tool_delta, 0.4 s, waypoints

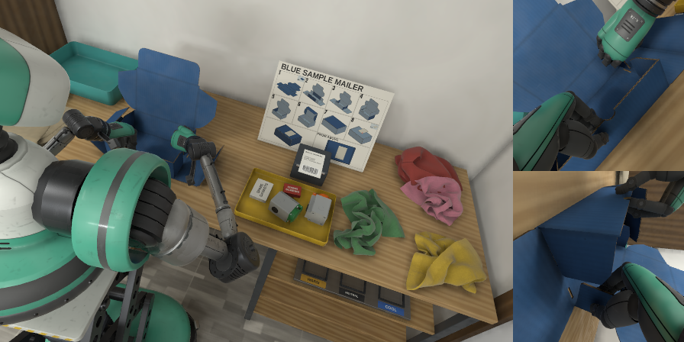R -127 806 813, 21 64 74, -96 -1 29, 0, tips 14 40 124, 19 53 125, 4 53 125, -13 52 122, -27 50 109. L -306 791 732, 5 100 6, -55 8 -83, 0, tips 17 -38 124, 21 -51 126, 3 -47 123, -13 -47 122, -28 -49 109. Base. Camera 854, 10 75 66, 99 -14 0

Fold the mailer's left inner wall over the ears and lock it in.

R519501502499500500500t504521491i500490495m501494496r501496498l500500500 L501500509499500500500t504464480i497524488m502506497r500500500l500500500 B500500500
